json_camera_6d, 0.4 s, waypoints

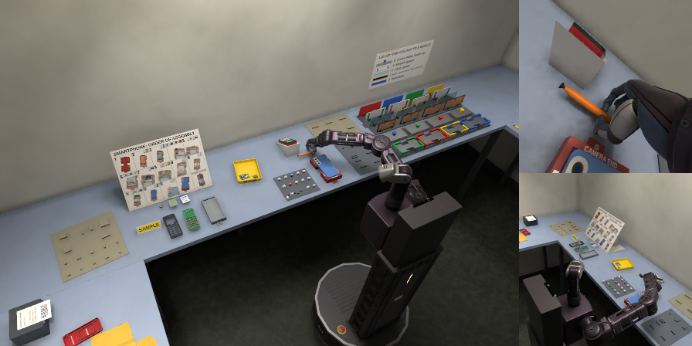R 280 -115 2122, -8 72 69, -40 -66 64, 2, tips 16 26 91, 17 44 92, 5 37 53, -9 36 47, -18 35 43. Base. Camera 2276, 1 -70 -72
{"arm": {"position": [0.280, -0.115, 2.122], "rotation": [-0.913, 0.226, -0.339, -0.399, -0.661, 0.636], "gripper": 0.002, "thumb": [0.016, 0.026, 0.091], "index": [0.017, 0.044, 0.092], "middle": [0.005, 0.037, 0.053], "ring": [-0.009, 0.036, 0.047], "little": [-0.018, 0.035, 0.043]}, "base": [0.000, 0.000, 0.000]}

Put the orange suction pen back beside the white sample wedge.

{"arm": {"position": [0.280, -0.101, 2.136], "rotation": [-0.914, 0.225, -0.338, -0.398, -0.661, 0.636], "gripper": 0.001, "thumb": [0.018, 0.031, 0.089], "index": [0.017, 0.039, 0.089], "middle": [0.005, 0.037, 0.053], "ring": [-0.009, 0.036, 0.047], "little": [-0.018, 0.035, 0.043]}, "base": [0.000, 0.000, 0.000]}
